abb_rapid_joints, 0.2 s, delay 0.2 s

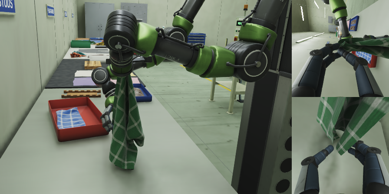R joints 0 21 47 27 -101 -47, 514 -61 918, 7 80 -60, 86 25 44, 35, tips 0 -26 146, 12 26 147, -12 26 147. L joints 1 12 96 45 -110 -84, 505 17 1190, -15 -98 -14, 1 14 -99, 0, tips 0 1 145, 12 -9 147, -12 -2 146. Torso joints 840. Base. Camera 618 836 1316, -22 -93 -29, -97 22 4
T_ROB_R: MoveAbsJ [0.1,21.4,46.9,27.2,-100.6,-46.9], vmax, fine, tool0;
T_ROB_R: g_MoveTo 34.7;
T_ROB_R: Set_thumb [0.0,-25.9,145.8];
T_ROB_R: Set_index [11.5,25.9,146.5];
T_ROB_R: Set_middle [-11.5,26.0,146.6];
T_ROB_L: MoveAbsJ [0.7,12.3,95.5,44.6,-109.7,-83.9], vmax, fine, tool0;
T_ROB_L: g_MoveTo 0.0;
T_ROB_L: Set_thumb [0.0,1.4,144.9];
T_ROB_L: Set_index [11.5,-9.2,147.4];
T_ROB_L: Set_middle [-11.5,-2.1,145.6];
Set_torso [839.6];
Set_base [0.0,0.0,0.0];

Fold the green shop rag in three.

T_ROB_R: MoveAbsJ [-0.4,24.4,41.9,25.9,-101.8,-46.8], vmax, fine, tool0;
T_ROB_R: g_MoveTo 17.9;
T_ROB_R: Set_thumb [0.0,-16.0,145.8];
T_ROB_R: Set_index [11.5,17.8,146.5];
T_ROB_R: Set_middle [-11.5,18.0,146.6];
T_ROB_L: g_MoveTo 0.2;
T_ROB_L: Set_thumb [0.0,-19.4,132.2];
T_ROB_L: Set_index [11.5,11.0,137.8];
T_ROB_L: Set_middle [-11.5,12.2,137.9];
Set_base [0.0,-0.1,0.0];
